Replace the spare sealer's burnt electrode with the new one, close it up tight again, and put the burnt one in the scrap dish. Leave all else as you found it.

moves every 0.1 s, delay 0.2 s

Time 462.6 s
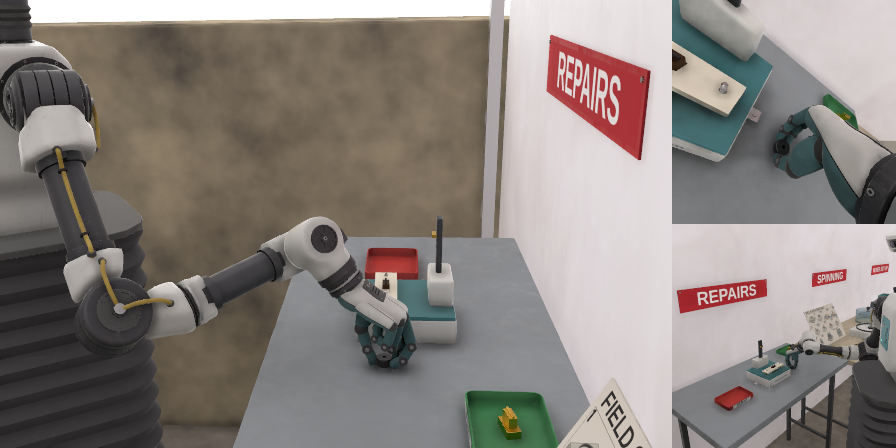C519 R517647519500600500598500481019t514530624i524563625m506565624r490543556l478542551e421613489

Rt500499500i500501500m500501500
Rt500497500i500503500m500503500
Rt500495500i500505500m500504500
Rt501485500i500515500m500514500r500498504l500499503
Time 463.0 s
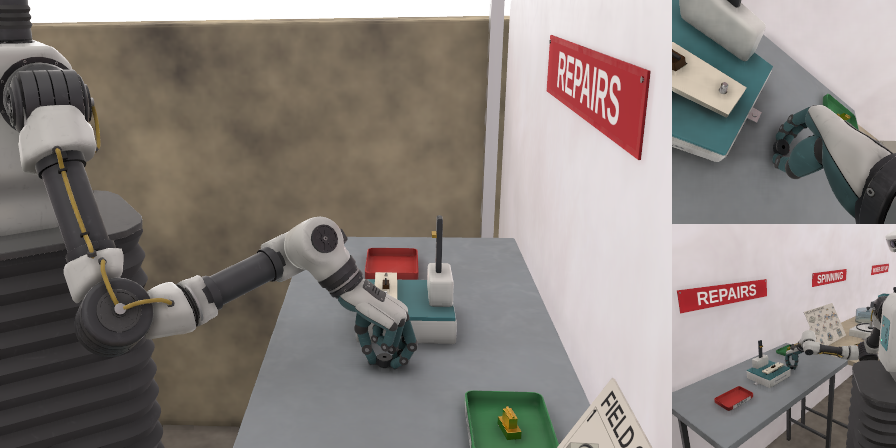C519 R517647519500600500598500481022t514529624i524565625m506566625r490543556l478542551e421613489

Rt501477499i500518500m500517500
Rt501479499r500498507l501498506
Rt500491500m500506500r500500504l501499503
R499500501t500500501r500500504
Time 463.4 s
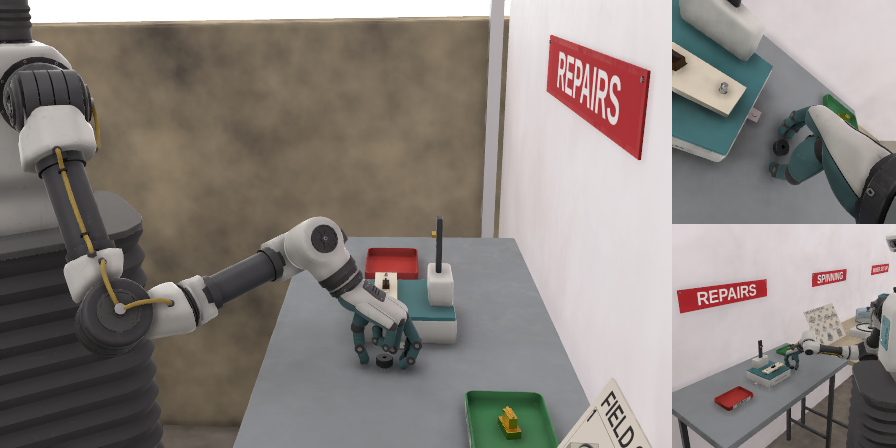C519 R517647519500600500598500481054t515512624i524580625m506581625r490542559l478540553e421613489

Rt500504501i500500501l500500502
R499494501r500500502
R500486501r500500502
R501475507l500500502
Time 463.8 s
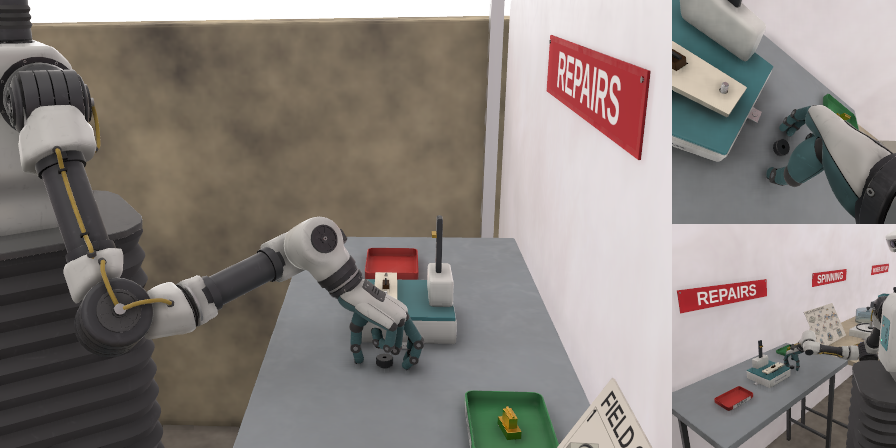C519 R517647519500600500598500481061t515508624i524584625m506584625r490541564l479539557e421613489

R501468515500499500500r500499501
R502467529500497500500r500499501
R503471540500497500500
R504476548500497500500
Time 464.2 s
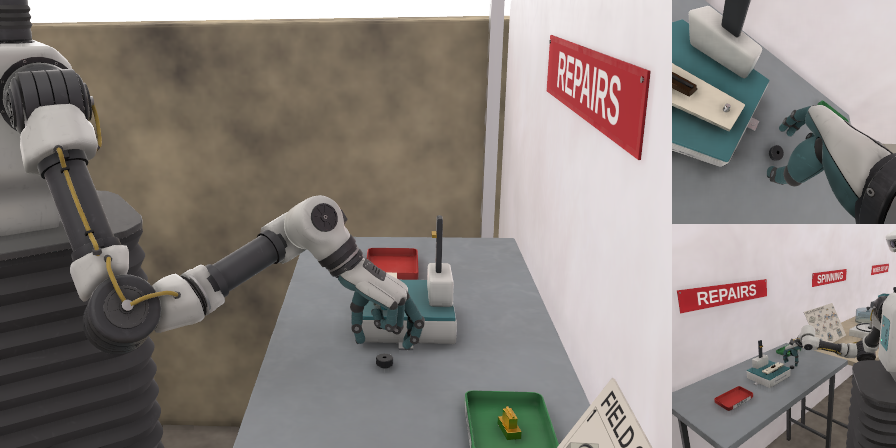C519 R517638522500600500598500482060t515509624i524584626m506584625r490541565l478539559e424612489

R503480552500497500500
R503482553500496500500
R503483552500496500500
R504484547500496500500
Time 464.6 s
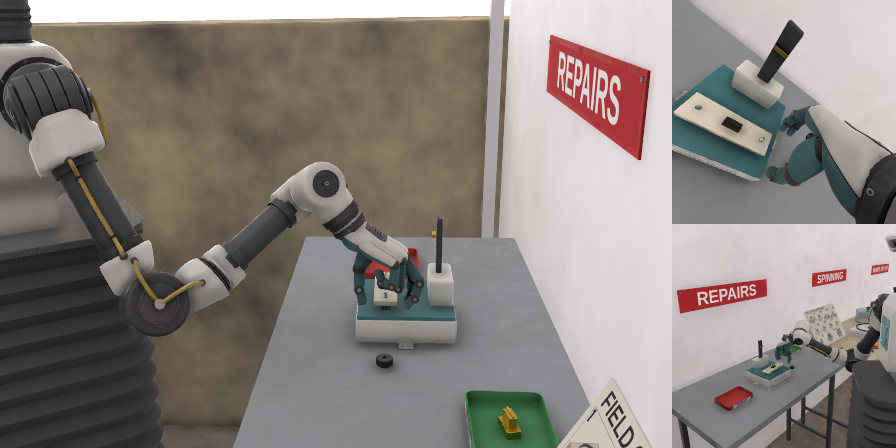C519 R519629540501600501599500486060t515509624i524584626m506584625r490540566l478539559e429618511

R503486542500497500500
R502490528
hold
hold
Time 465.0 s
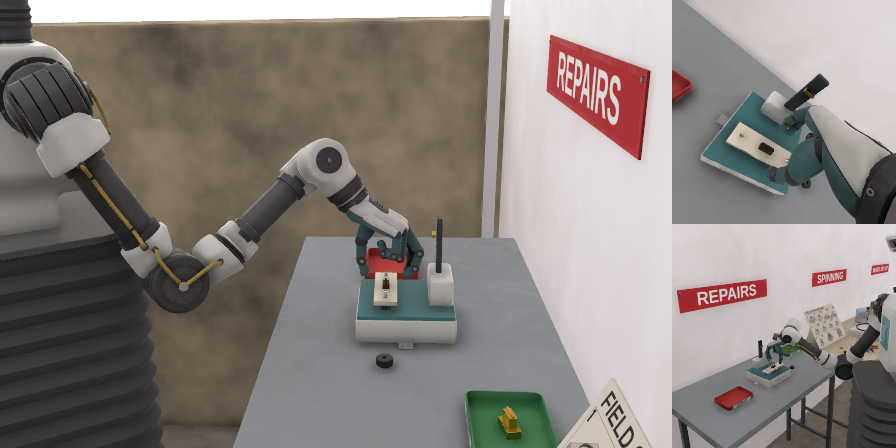C519 R521623557500600501600500491060t515509624i524584626m506584625r490540566l478539559e433618535

hold
hold
hold
R499507501t500505500i500496500m500495501
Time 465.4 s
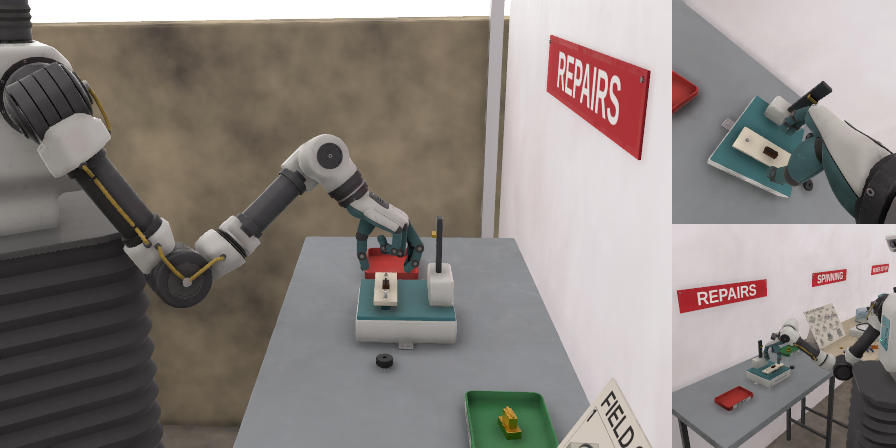C519 R521622559500600501600500491060t515509624i524584626m506584625r490540566l478539559e433617539

R498514500499500500500
R498519500t500505500i500496500m500495500
R498517500t500504500i500495500m500494500
R498517500t500504500i500494500m500494500
R498516500t500504500i500494500m500495500
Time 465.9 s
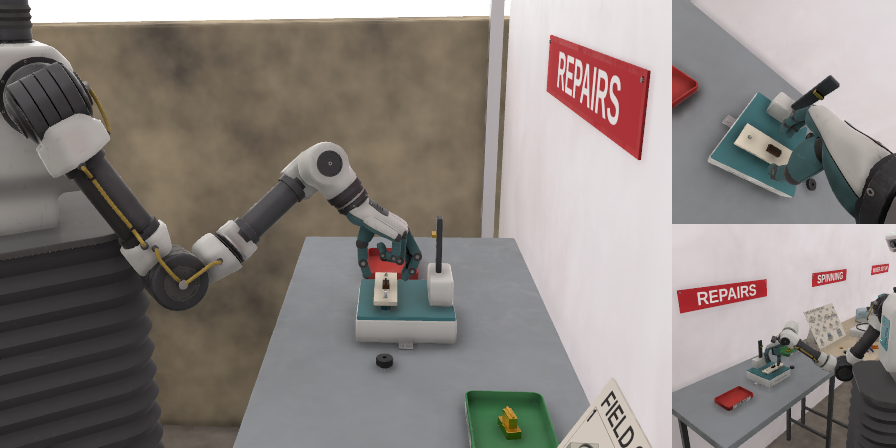C519 R521626559500600500600500491051t515513624i524580626m506579626r490540566l478539559e431618538

R499510501t500504500i500494500m500494500
R499505501t500504500i500493500m500494500
Rt500504500i500493500m500499500
Rt500505500i500499499
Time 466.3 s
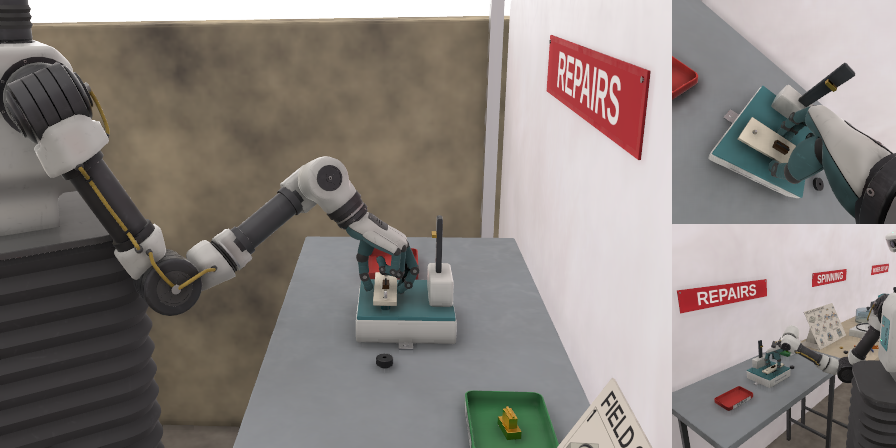C519 R521632558500600500600500491040t515518624i524573626m506573626r490540566l478539559e429620537

Rt500506499i499496499m500496499
Rt500512498i499492498m500492498r500500497l501500498
Rt501517496i498488497m500489496
Rr500500497l501501497
Ri499489498r500500497
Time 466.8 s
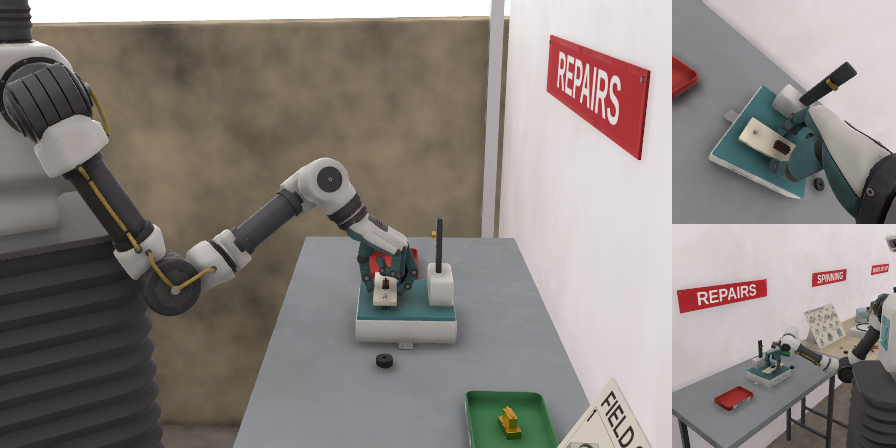C519 R521632558500600500600500491036t515521624i524571626m506571626r490540565l479539558e429620537

R498497501i499490498m499491497r500500497l500500498
R498491501r500500497l500500498
R499484501
R499478500r500500497l500501498
R493478494
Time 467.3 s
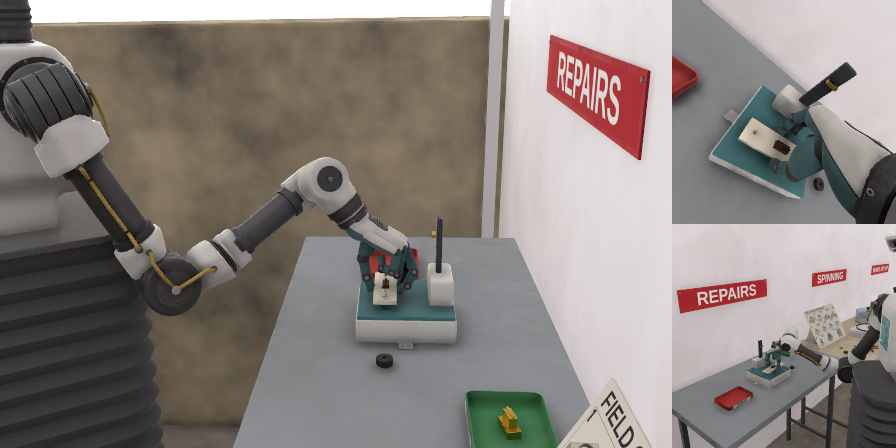C519 R521632558500600500600500491035t515521624i524571626m506571625r490540561l479540555e429620537

R483482482
R472492470r500501498l500501498
R465501462
R462509458
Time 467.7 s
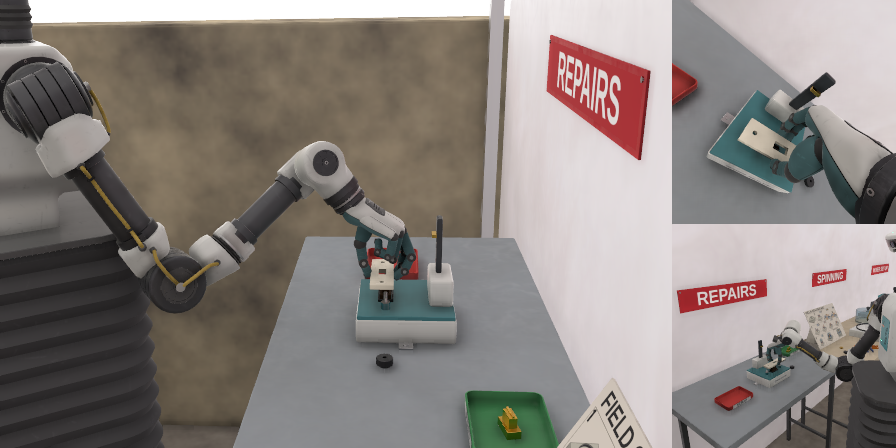C519 R518624556500600500600500491035t515521624i524570626m506571625r490540558l479541553e430619536

R462515458r499501499l500500499
R466523462
R470533468
R478540477500500501500m500491498r500502499
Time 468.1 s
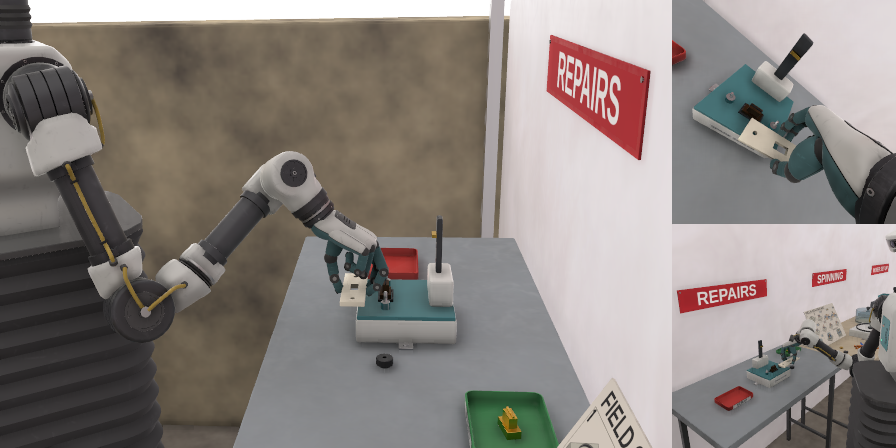C519 R505627541501600500600499491035t515521624i524570626m506571625r490541556l478542551e420622512

R487543487
R494537494
R498525499
R499512500
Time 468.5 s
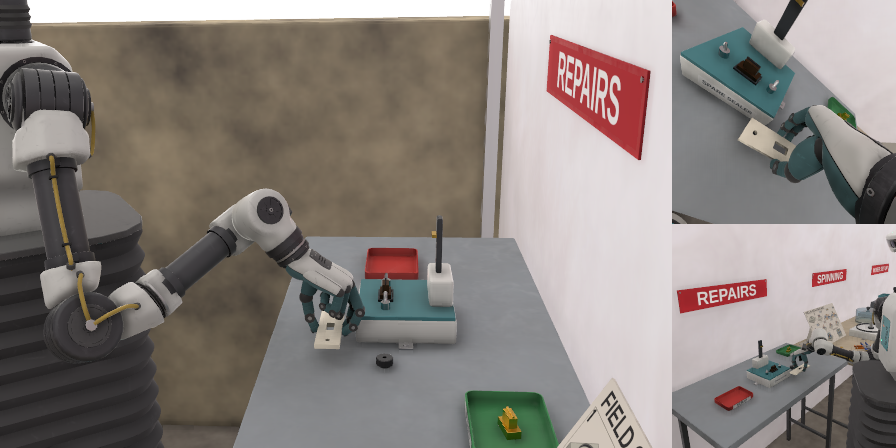C519 R496640531500600500600500491035t515521624i524570626m506571626r490543556l478542551e407619493

R500504501
hold
hold
Rt501509499i500495499m500496499
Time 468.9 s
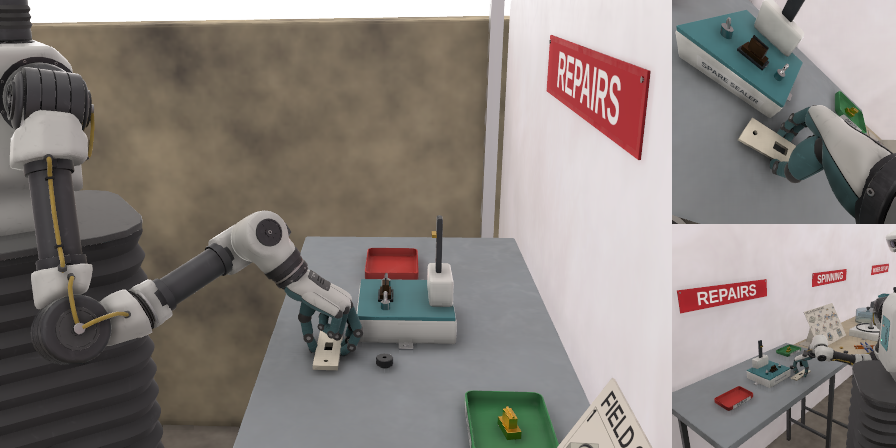C519 R495647531500600500600500491035t515520624i524570626m506570626r490543555l478542551e404620493

Rt500501500i500500501m500500501
Rt500498500i500502500m500502500
Rt500496500i500505500m500505500
Rt500496499i500508499m500508499r500499502l500499501
Rt500496500i500508500m500508500r500498506l501497503
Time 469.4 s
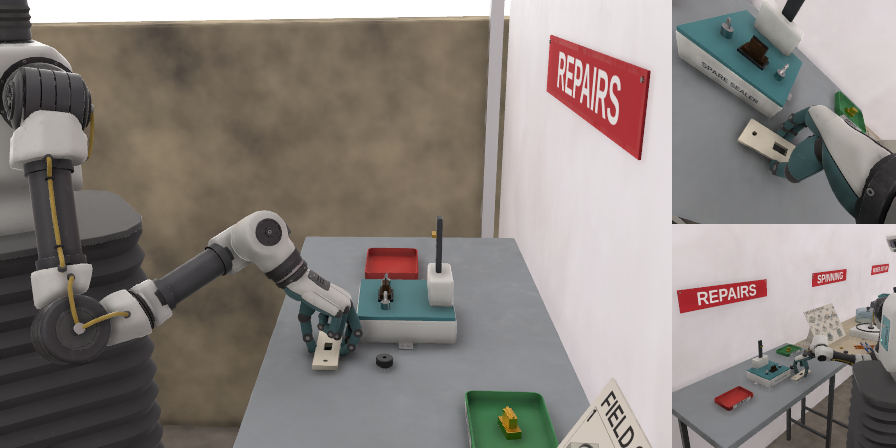C519 R495647531500600500600500491037t515518625i524571626m506571626r490543555l478542551e404620494

Rt500498500i500507500m500506500r500498504l501498505
Rt500501500m500504500r500499507
R500498501r500499505l500500502
R500492501m500501500r500499505l500501503
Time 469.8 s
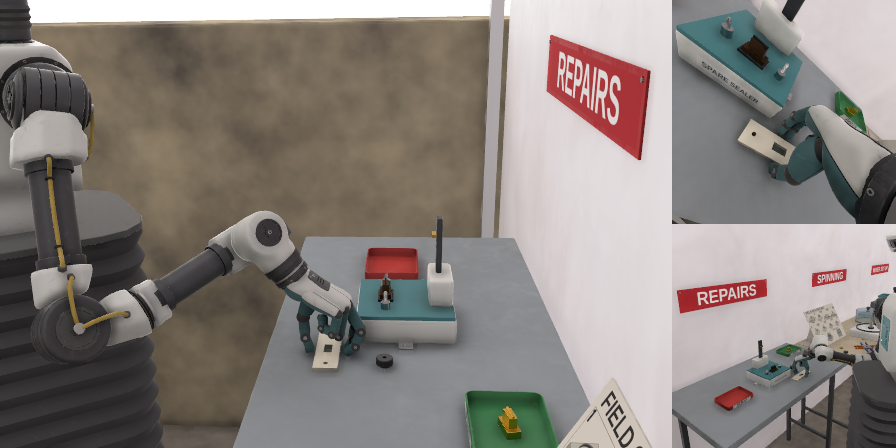C519 R495647530500600500600500491049t515514624i524578625m506578625r490541560l479539554e404620494

R501480502i500499500m500499500r500500502
R502465503i500498500m500497500r500500501l500500503
R506454508i500497500r500500501
R513451516
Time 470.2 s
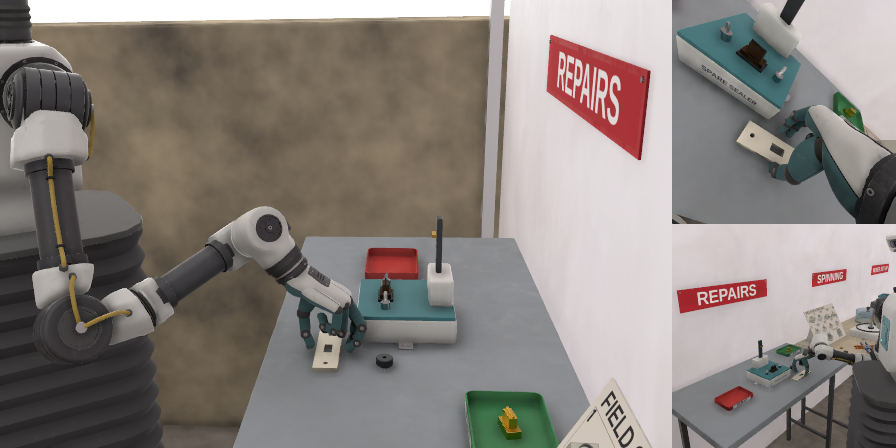C519 R495644531500600500600500491050t515516624i524580625m506580625r490540565l478540557e405619493

R522458526
R530470535l501500501
R535482542
R537490546
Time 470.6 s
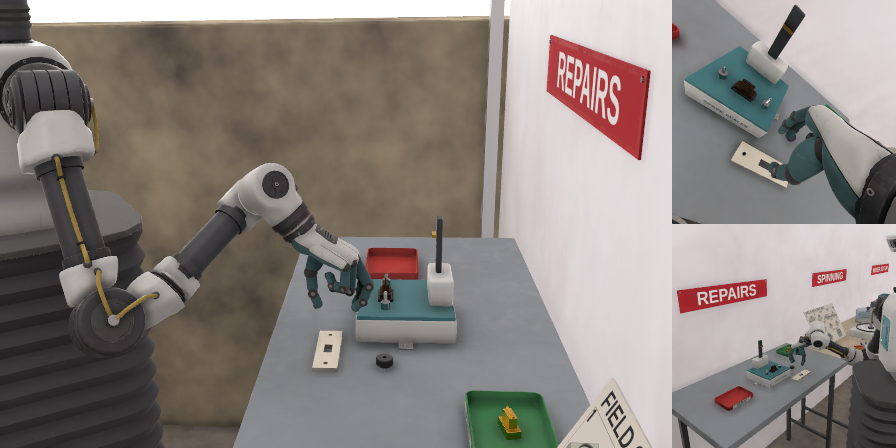C519 R500627535500600500600500491047t515516624i524578625m506578625r490540566l478539559e417620501

R536494544
R532496539
R524497529
R512498516
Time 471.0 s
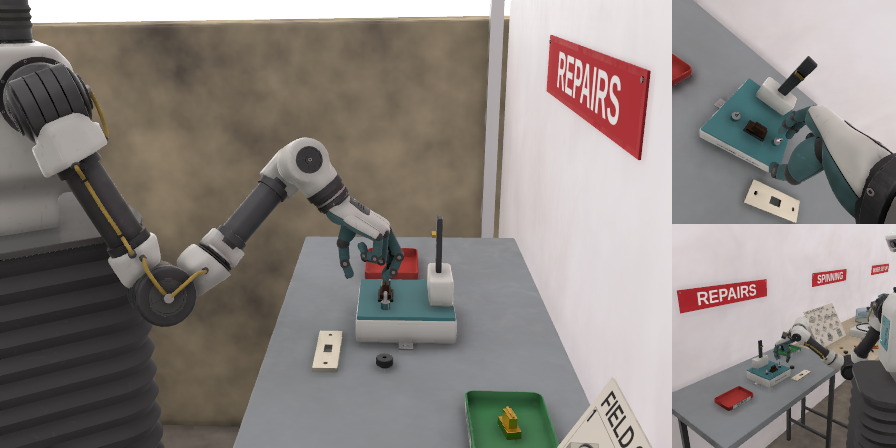C519 R514622551499600500600501491047t515516624i524578625m506578625r490540566l479539560e430620530

hold
R499500500
hold
hold
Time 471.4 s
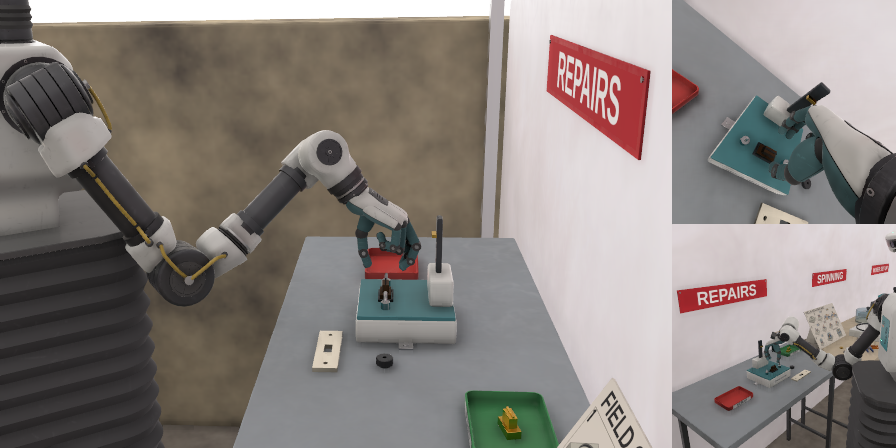C519 R521621559499600500600501491047t515516624i524578625m506578625r490540566l479539560e434617540

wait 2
R499500500
R499501500
hold
R499500500
hold
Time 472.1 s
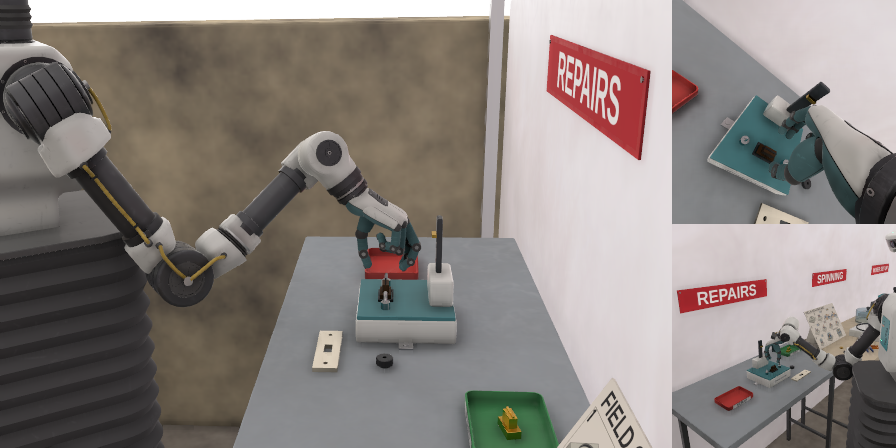C519 R521621558500600500600500491047t515516624i524578625m506578625r490540566l479539560e434617539

hold
R499504501t500505500i500495500m500495500
R499507501
R498511501i500495500m500495500
R499510501t500504500i500495500m500495500
R499510501i500495500m500495500
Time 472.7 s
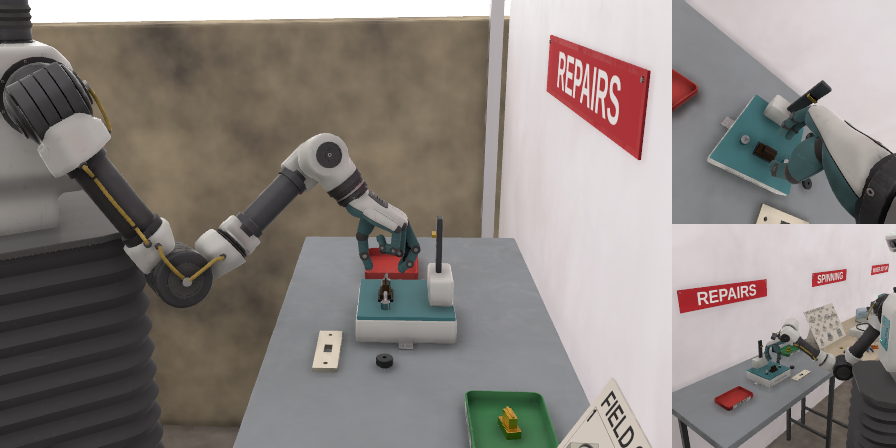C519 R521622558500600500600500491040t515519624i524574625m506574625r490540566l479539560e433617539

R499509501t500503500i500495500m500495500
R499510501500499499500t500504500i500495500m500495500
R499511501t500504500i500495500m500495500
R499511501t500504500i500495500m500495500
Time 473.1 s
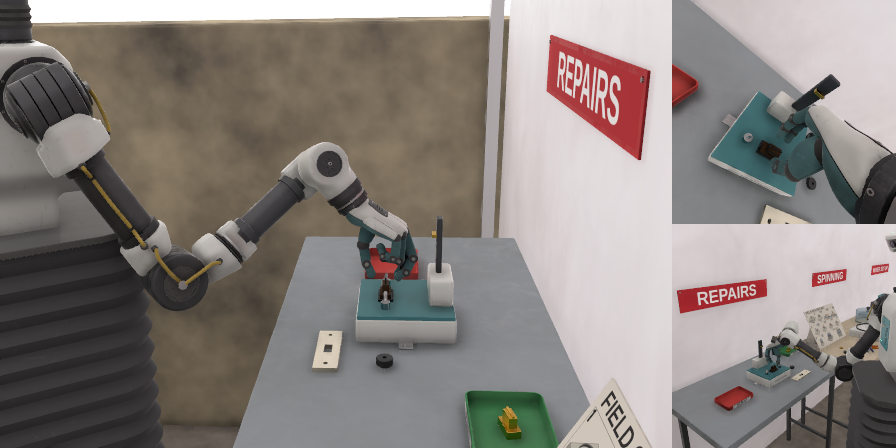C519 R521626558500600500600500491031t515522624i524568625m506568625r490540566l479539560e431618538

R499510501t500504500i500494500m500495500
Rt500504500i500494500m500495500
Rt500504500i500494500m500495500
Rt500504500m500495500
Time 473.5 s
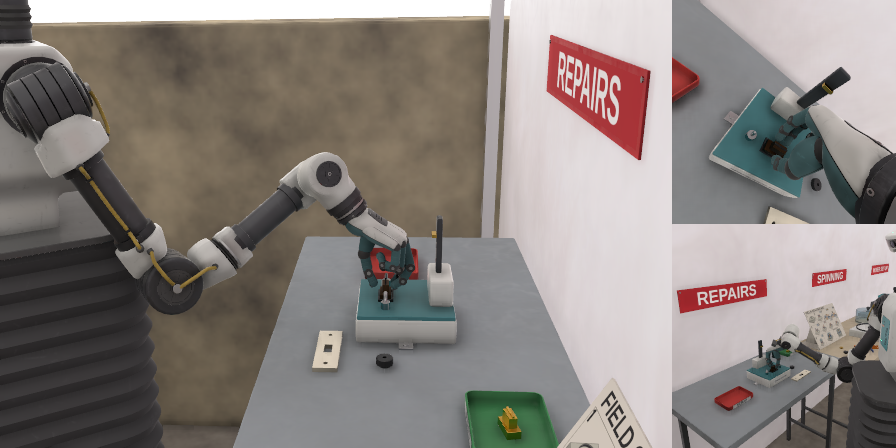C519 R521630559500600500600500492020t515527624i524562626m506563625r490540566l479539560e429620537

Rt500504500i500499499
Rt500504500m500501500
Rt500505500i500501500m500501500
Rt500502499i499498500m500498499
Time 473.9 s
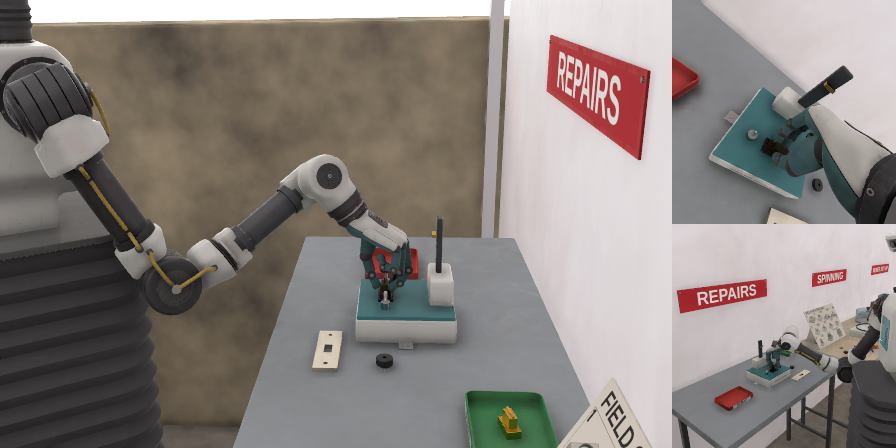C519 R521631559501600500600499492011t515531624i524558626m506557626r490540566l479539560e429620537

Rt500507498i499494499m500493498r500500498l500500498
Rt501512496i498490497m500490496r500500497
Rt501515495m499490496l500500497
Rt501516495i498491497m499490496r500500497l501500497
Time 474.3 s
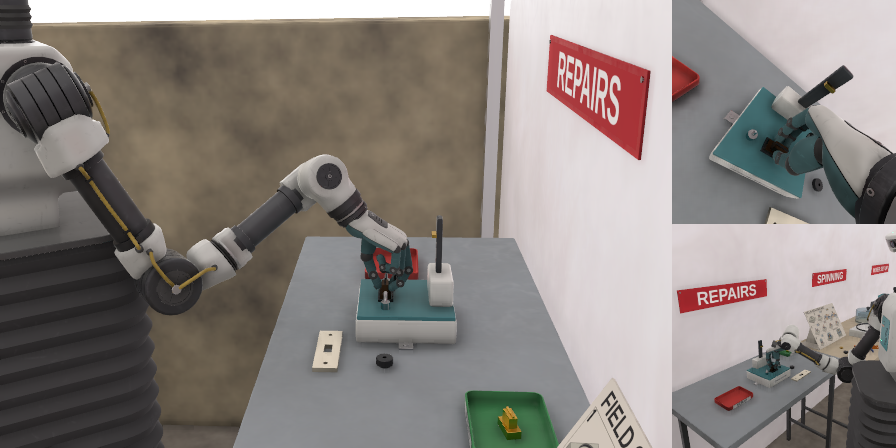C519 R521631559500600500600500492009t515534624i524558626m506558625r490540566l479539560e429620537

R498497500r500500497
R498492500r500500497l501501498
R500480498r500500497l500500498
R502467495
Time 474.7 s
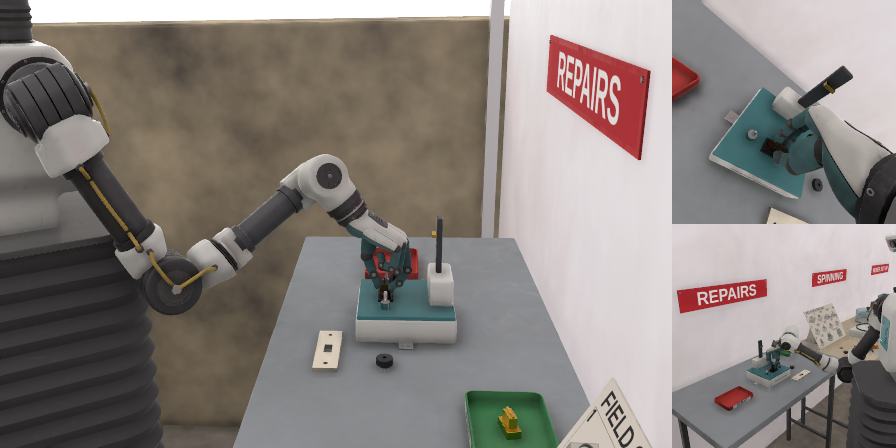C519 R521630559500600500600500492007t515534624i523557626m506556626r490540562l479539556e429620537

R509465484r500500497l500500498
R516476469
R522493457
R525506453r499501498l500501498
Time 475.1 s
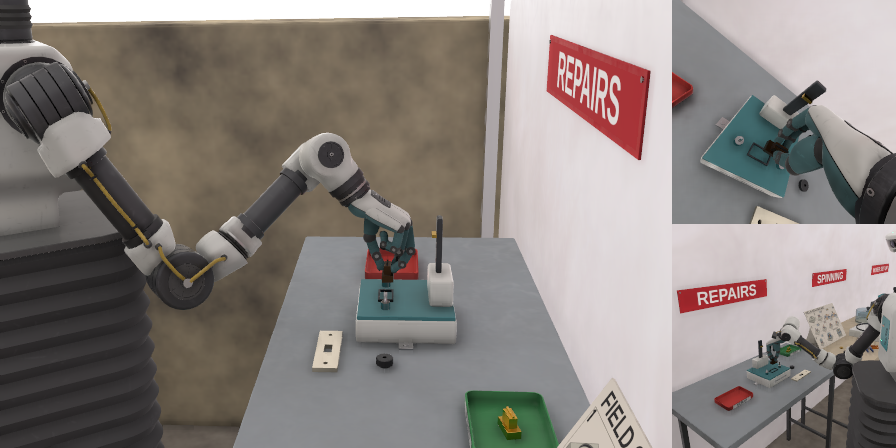C519 R523620555501600500600499492007t515534624i523556625m506556626r491540559l479540553e434617536

R525516454
R524520455
R522525457500501500500r500502499l500501499
R520531461
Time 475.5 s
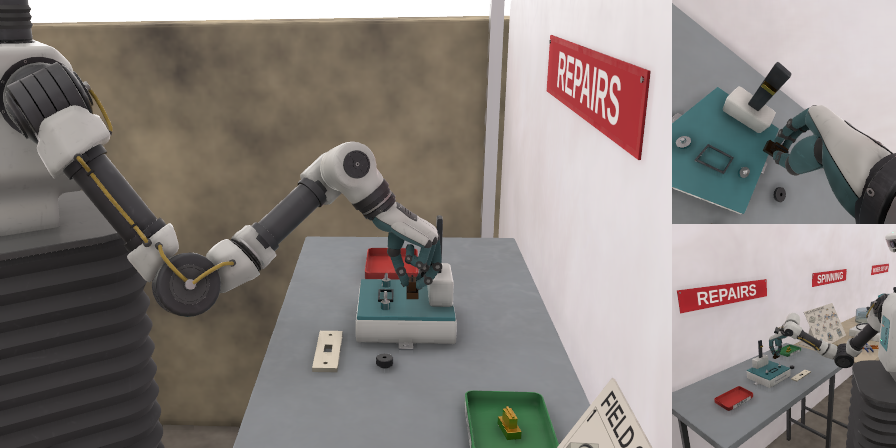C519 R532623537500600500600500492007t515534624i523556626m506556626r490541557l478541551e441613516

R516537470
R510540481
R504534492
R500523498
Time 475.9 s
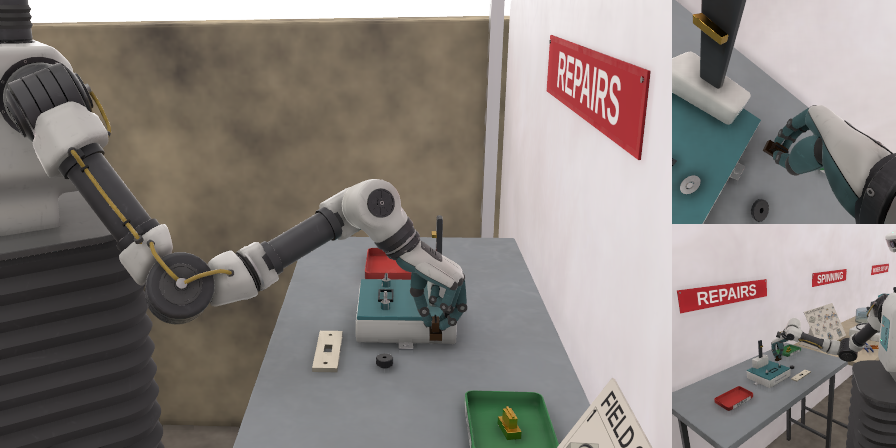C519 R539635523499600500600501491007t515534624i523556626m506556626r490542556l478542551e441609504

R499511501
hold
hold
hold
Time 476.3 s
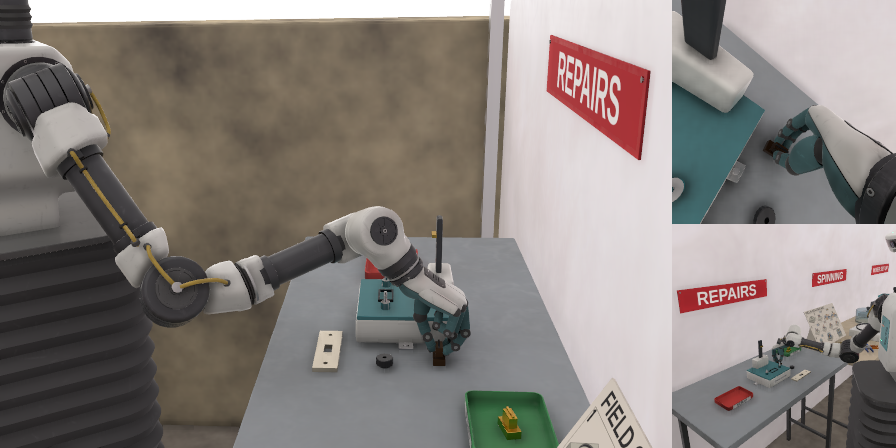C519 R540643522500600500600500491007t515534624i523556626m506556626r490542556l478542551e439611504

R499500500t501508498i500496499m500496498
Rt500501500i500499500m500499500
Rt500498500i500502500m500502500
Rt500496500i500504500m500504500
Rt500490499i500512499m500513499r500499502l500499501
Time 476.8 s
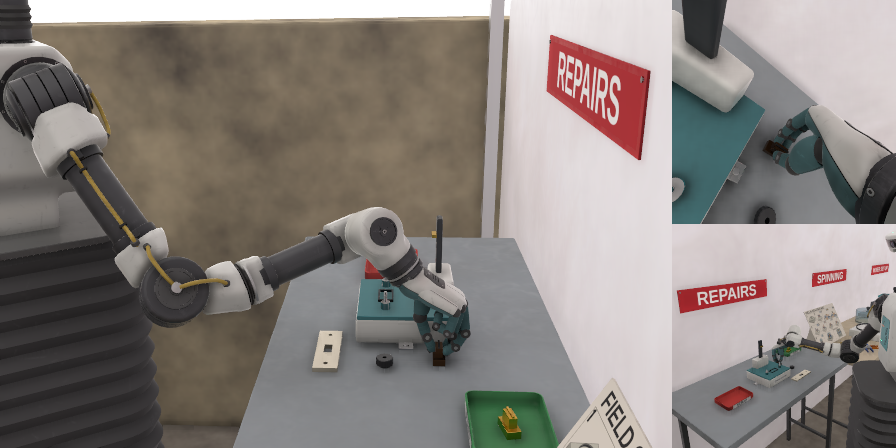C519 R540643522500600500600500491008t515533624i524557626m506556626r490542556l478542551e439611504

Rt500487499i500514499m500515499r500497503l501498505
Rt500492500i500510500m500511500r500498506l500499504
Rt500497500m500504500r500499504l501498504
Rr500500503l500499504
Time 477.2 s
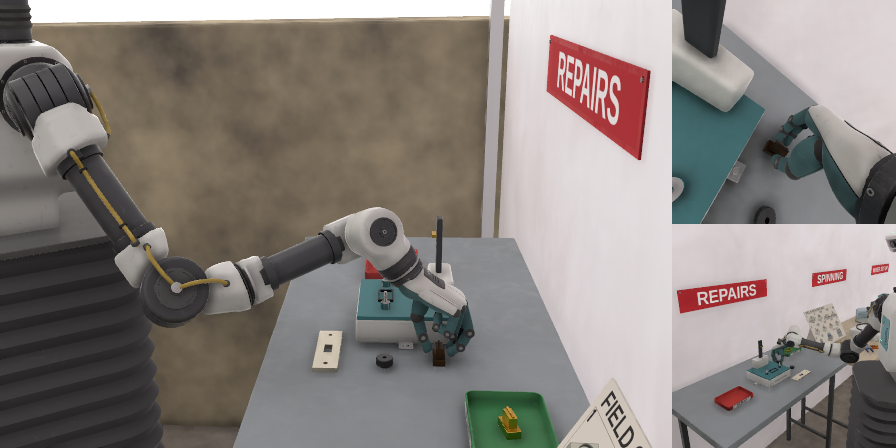C519 R540643522500600500600500491027t515525624i524567625m506567625r490541558l478541552e439611504

Rr500500502l501499504
R499495501r500500502
R499486501r500500502
R502478492500499499500r500500502l500500501
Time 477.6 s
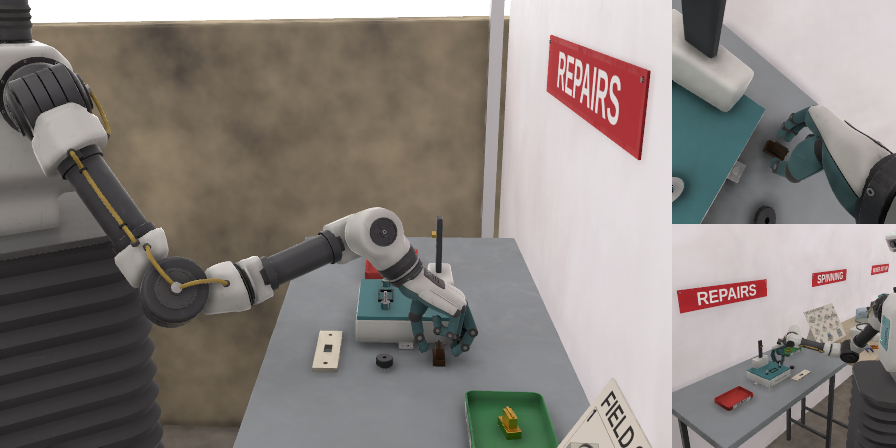C519 R540643522500600500600500491035t515522624i524571626m506572625r490540562l478539558e439611504

R507476476500498499500r500500502
R511482459500497500500
R514488447500495500500
R515494441500495500500
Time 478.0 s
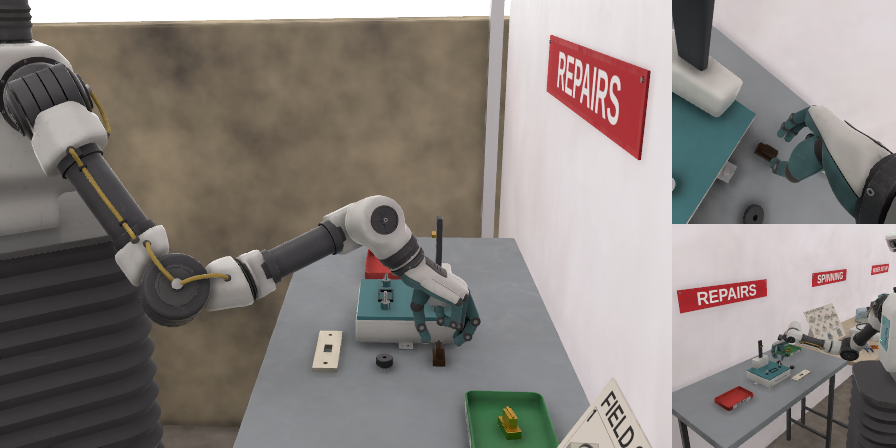C519 R541637518501600500600499492035t515522624i524571626m506572625r490540565l479539559e440608499

R515496439500494500500r500500501
R516496441500495500500
R516496441500495500500
R515496443500495499500
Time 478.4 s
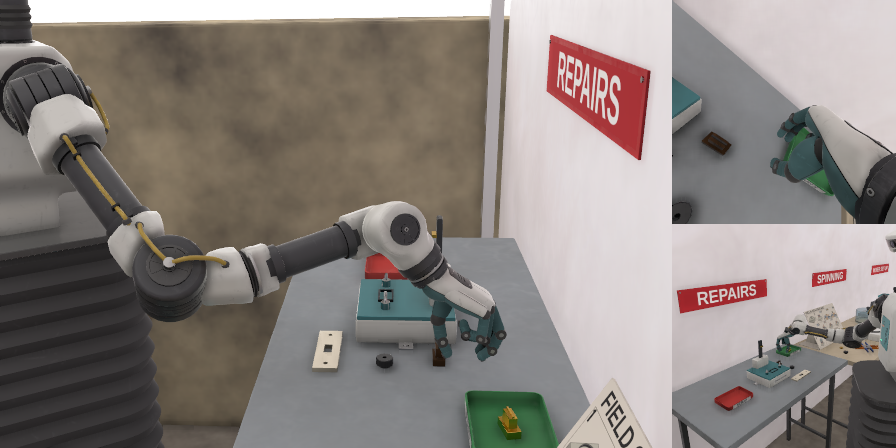C519 R546634497500600500600500499035t515522624i524571626m506572625r490540566l479539559e443596484

R513497447500495499500
R510497462
R505498481499498500500
R501499495499499500500
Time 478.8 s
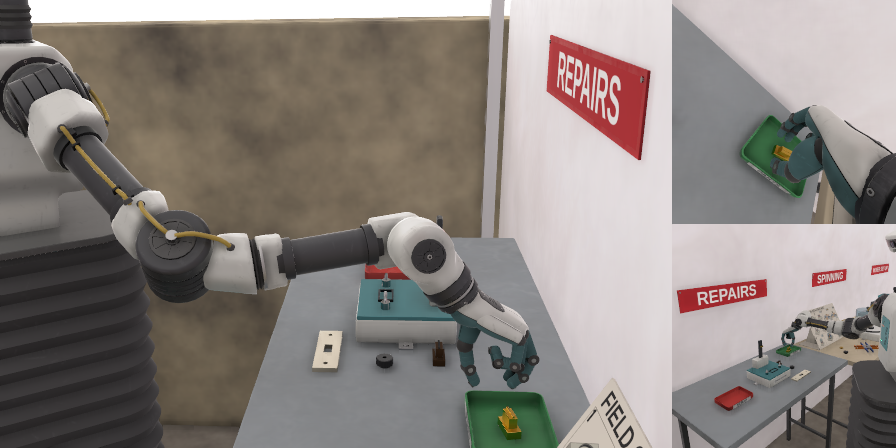C519 R552633475500600500600500506035t515522624i524571626m506572625r490540566l479539559e448587480

hold
hold
hold
hold
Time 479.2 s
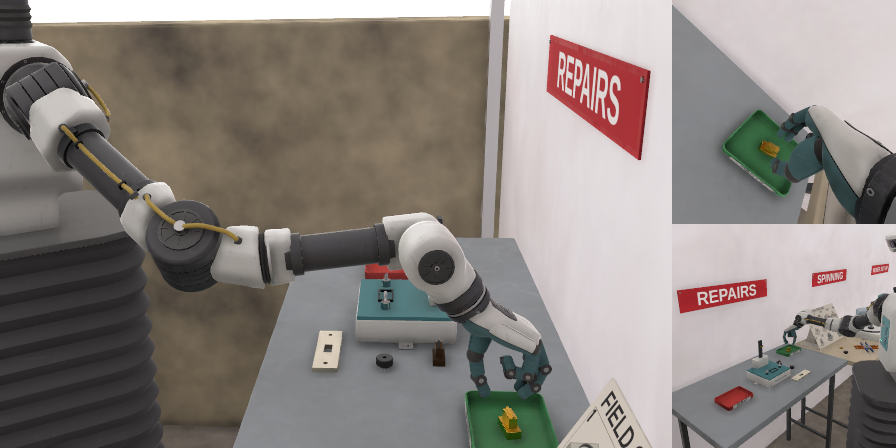C519 R554632470500600500600500508035t515522624i524571626m506572625r490540566l479539559e450585482

hold
hold
R499499502
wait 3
R504511499500498500500t500504501i500494500m500495500
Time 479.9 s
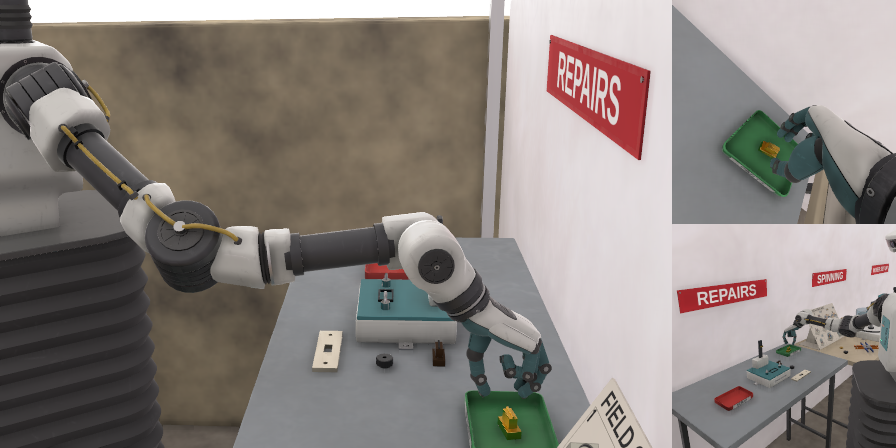C519 R554632470500600500600500508035t515522624i524571626m506572625r490540566l479539559e450585481

R508521499500497500500
R507527501500497500500t500504500i500494500m500495500
R503523502500498500500t500506500i500494500m500495500
R499515501t500506500i500494500m500495500
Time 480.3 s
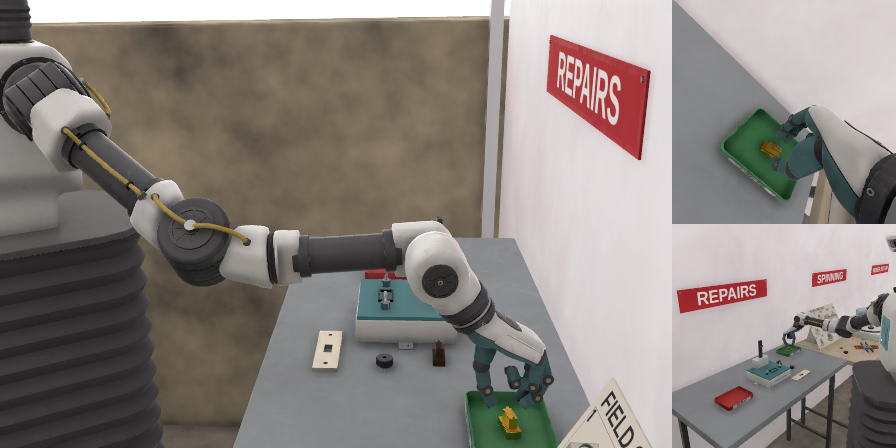C519 R556637470500600500600500510027t515525625i524566626m506567625r490540566l479539559e453585486

R499506501i500494500m500495500
Rt500505500i500494500m500495500
Rt500505500m500495500
Rt500506500m500495500
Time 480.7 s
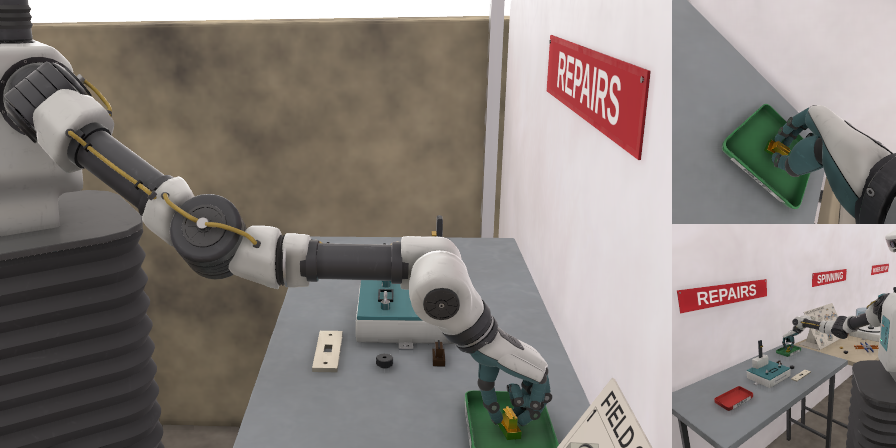C519 R556643470500600500599500511015t515531625i524560626m506562625r490540566l479539559e457585490

Rt500502499i500497499m500499500
Rt500508497i499494498m500498498r500501499l500500499
Rt501514495i498491497m500495497r500500497l501500497
Rt502518493i498491496m500493496
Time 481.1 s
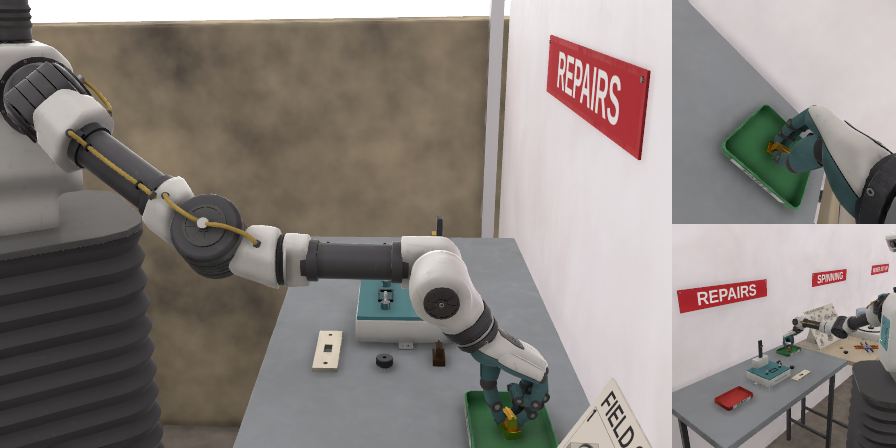C519 R556642470500600500599500511010t515533625i524557626m506558626r490540566l479539559e457585491

Rt502517494r500500497
Ri498491497m499492497r500500497l501500497
Ri498490497r500500497
Rr500500497
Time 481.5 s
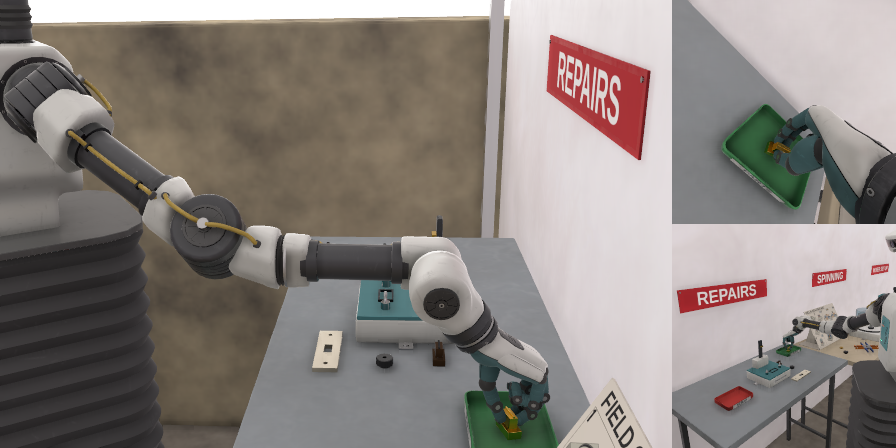C519 R556643470500600500599500511007t515535624i524556625m507558625r490540563l479539556e457585491

Rr500500497l500500498
hold
R499499500
Rt503517494r499501498l500501499
hold
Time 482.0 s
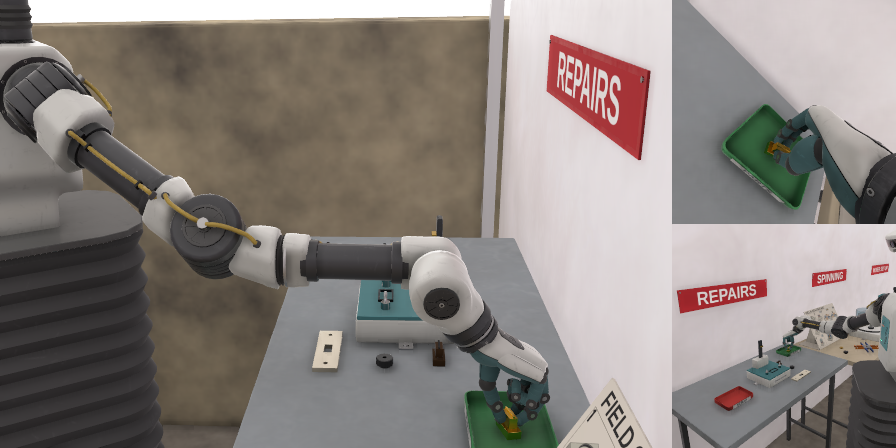C519 R556643470500600500599500511007t515535624i524556626m506558625r491540559l479539553e457585491

hold
R498495500r500501499l500501499
R498490502
R494483511500501500500
R490479523500502500500i498490496r500501499l500501499
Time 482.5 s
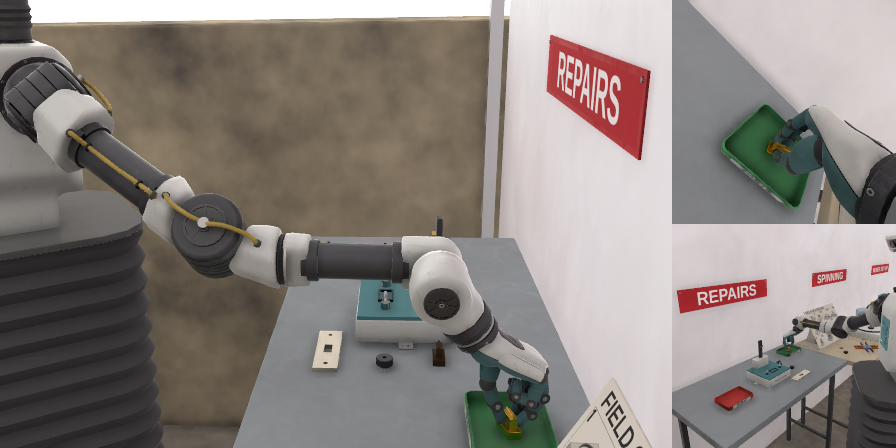C519 R556642470500600500599500511007t515535624i524556626m506558625r490541557l479540552e457585490

R484478536500503500500
R480480546500504499500
R477483553501504499500r500502499
R477485554501505499500
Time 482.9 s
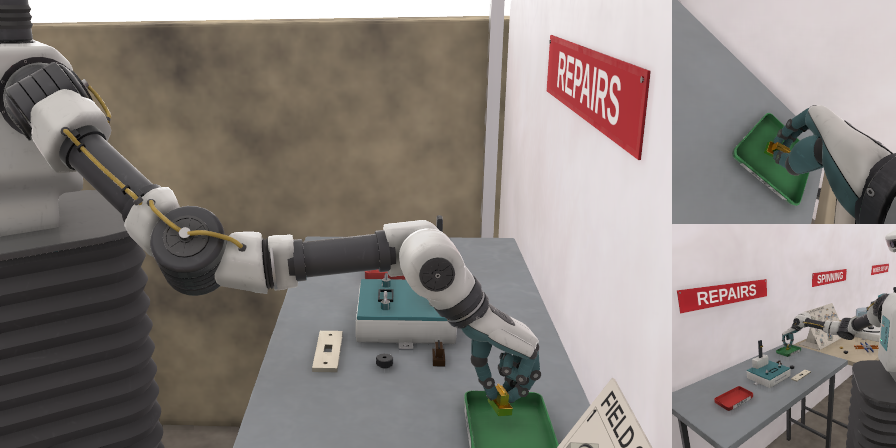C519 R553635477500600500600500509007t515535624i524556626m506558625r490542556l478542551e450588483

R478485554501505500500
R478486555501505500500
R478485554501505500500
R478486553500504500500
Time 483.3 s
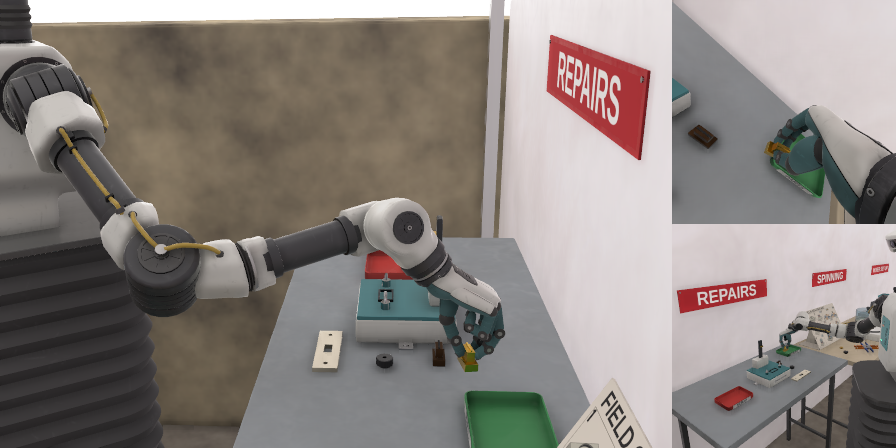C519 R545630496501600500600499503007t515535624i524556626m506557625r490543555l478542550e442593480

R478485554500504500500
R478486554500504500500
R478485555501505500500
R478486554501505500500
